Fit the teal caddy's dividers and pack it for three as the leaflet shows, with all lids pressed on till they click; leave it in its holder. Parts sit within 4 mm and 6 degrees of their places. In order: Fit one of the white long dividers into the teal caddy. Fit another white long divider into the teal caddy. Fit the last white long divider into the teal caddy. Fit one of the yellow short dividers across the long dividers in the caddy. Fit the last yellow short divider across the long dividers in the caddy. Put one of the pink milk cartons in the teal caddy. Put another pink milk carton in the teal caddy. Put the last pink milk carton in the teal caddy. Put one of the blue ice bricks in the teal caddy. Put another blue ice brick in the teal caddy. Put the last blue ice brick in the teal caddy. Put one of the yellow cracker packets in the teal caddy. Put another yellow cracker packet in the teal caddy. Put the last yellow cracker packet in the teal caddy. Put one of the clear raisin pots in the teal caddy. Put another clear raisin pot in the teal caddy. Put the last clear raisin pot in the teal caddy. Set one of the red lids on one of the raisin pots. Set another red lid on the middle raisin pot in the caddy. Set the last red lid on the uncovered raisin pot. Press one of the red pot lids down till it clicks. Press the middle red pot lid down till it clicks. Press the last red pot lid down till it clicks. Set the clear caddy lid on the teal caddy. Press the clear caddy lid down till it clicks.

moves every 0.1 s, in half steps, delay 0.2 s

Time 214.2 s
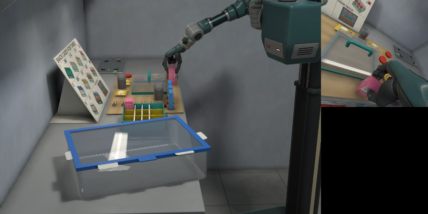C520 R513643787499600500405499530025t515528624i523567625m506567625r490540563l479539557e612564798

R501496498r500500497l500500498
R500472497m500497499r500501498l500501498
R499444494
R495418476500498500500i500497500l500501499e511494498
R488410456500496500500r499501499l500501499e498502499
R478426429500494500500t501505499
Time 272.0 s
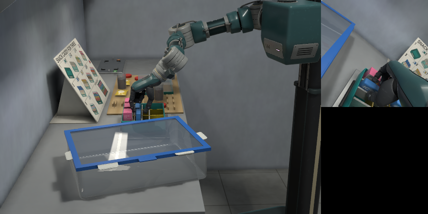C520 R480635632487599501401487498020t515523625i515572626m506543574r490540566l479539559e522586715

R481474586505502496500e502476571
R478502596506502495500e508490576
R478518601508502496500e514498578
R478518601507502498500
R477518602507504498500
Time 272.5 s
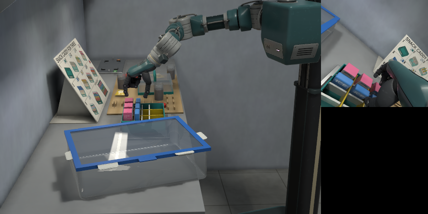C520 R475630654490599506401490499036t515512624i515582626m506543574r490540566l479539559e524581733

R477516602507504498500
R477516602505502496500e527494567
R478516601505502496500e530490567
R478516601507504498500e530492560
R479518602507504498500e533496557
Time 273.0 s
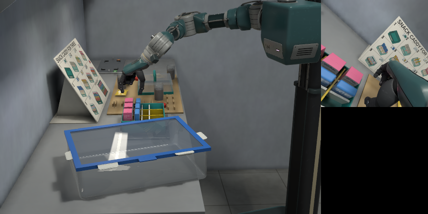C520 R468635682493599511400493501036t515512624i515582626m506543574r490540566l479539559e531580752

R477516602507502498500e532496551
R477514602507502498500e533494549
R479516602505504496500e532496544
R479516602505504496500e532492541
R478516603507502498500
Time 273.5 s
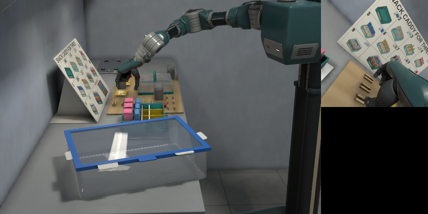C520 R463639707496599516400495503036t515512624i515582626m506543574r490540566l479539559e538579764

R477514602507502498500
R479516602507504498500
R479516602507504498500
R479516602507502498500
R480516595505502496500
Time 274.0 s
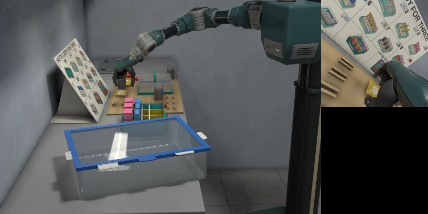C520 R457644735500598522400498506036t515512624i515582626m506543574r490540566l479539559e545578773

R486518569504502498500
R491520538
R498516516e497500498
R502510507
hold
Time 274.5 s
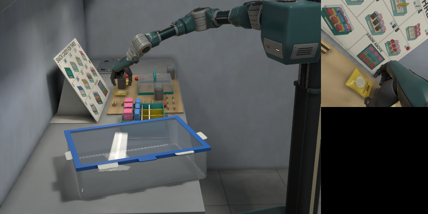C520 R453649754502597525400500507036t515512624i515582626m506543574r490540566l479539559e548579775

hold
R501498498
hold
R501500498
R503512500
R503524500
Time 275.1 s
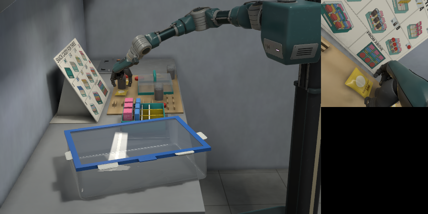C520 R453650754502597525400500507036t515512624i515582626m506543574r490540566l479539559e548578775

R501530498500502500500
R502528497
R504520498
R503512500
hold
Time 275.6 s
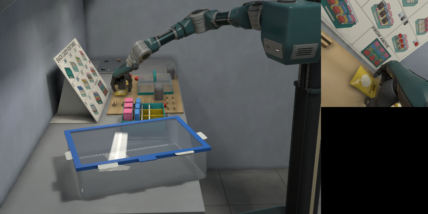C520 R453657754502597525400500508036t515512624i515582626m506543574r490540566l479539559e547581774

hold
Rt500504500i500497500
Rt500510500i500492500
Rt500503500i500498500
Rt501505500i501495500m501500498r500500498l500500499
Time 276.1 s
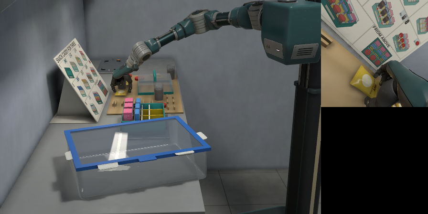C520 R452657754502597525400500508035t515513624i515581626m506543574r490540566l479539559e547581773

Rt501505499i501495499m501500497r500500497l500500498
Rl500500497
Rm500500497r500500497
hold
Rt501503500i500497500m500500498r500501498l500501498
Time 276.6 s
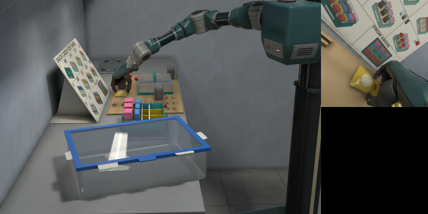C520 R452657755502597525400500508025t515520624i515575625m507543570r490540562l479539556e547581773

hold
hold
hold
Rt501503500i501496500m500501499
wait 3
Rt500503500i500496500
hold
hold
Rt501504500i501496500
Ri501495499
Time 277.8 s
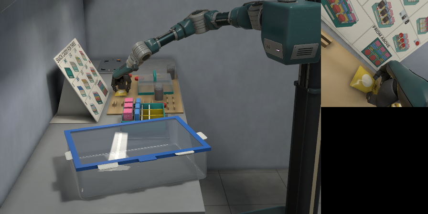C520 R452657754502597525400500508021t515523624i515572625m507544568r490541561l478540555e547581773

hold
Rt500503499i500495499
hold
hold
Rt501502500
hold
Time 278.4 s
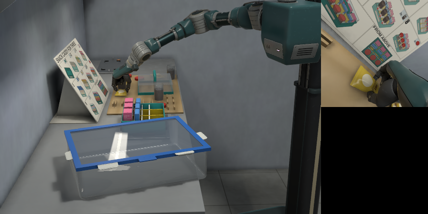C520 R452657754502597525400500508016t514526624i515568625m507544568r490541561l478540555e547581773

R504500498t501501500
R504480491i500500501m500500501l500500501
R504456481502498501500m500500502r500500501
R510436463505492504500t500499500r500500502l501500502
R518432446508482506500t500500501m500500502
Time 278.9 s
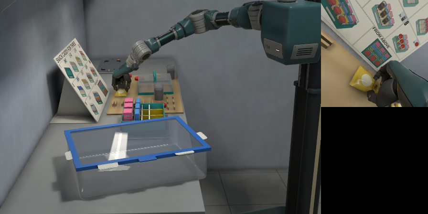C520 R452655753502597525400500508015t515527624i515569625m507544568r490541561l478540555e547581774

R525446436510474510500m500500502
R527464433513470512500t500501500r500499501l500499501
R532476434515468514500t500502500i500498500m500500502e508490509
R533478432515466514500r500500501
R533476432512466514500l500500501
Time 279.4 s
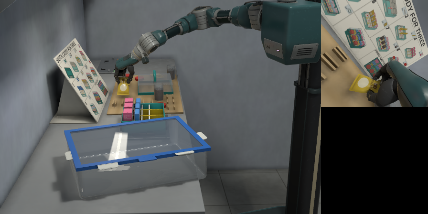C520 R458641737486593534402491484015t515526624i515569626m507544571r490540564l479539557e550577777

R533476432513466512500
R534476433515466514500t500502500i500498500
R534476433515466514500r500500501
R533478435513466512500
R532478434512466514500t500502499i500497499
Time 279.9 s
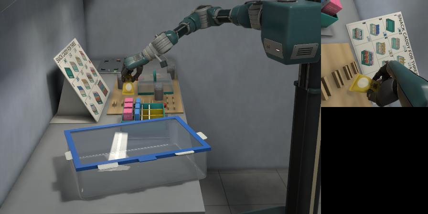C520 R465635720463585538413484453013t515527625i515567626m507544572r490541564l479539558e551577778

R533478435514466515500
R533478435515466514500e494496495
R533478435513466512500e492492494
R530476435513466512500
R532478437515466514500t500501500
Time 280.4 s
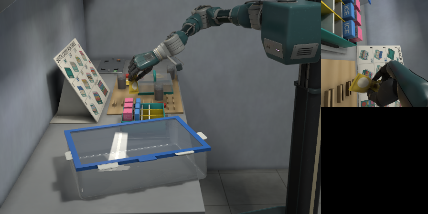C520 R472629702442574534434482427011t515528624i515565625m507544572r490541565l479539558e549576777

R532476437514466515500
R532476437512466514500
R532476437513466512500
R532478437515464514500
R534478438514466515500
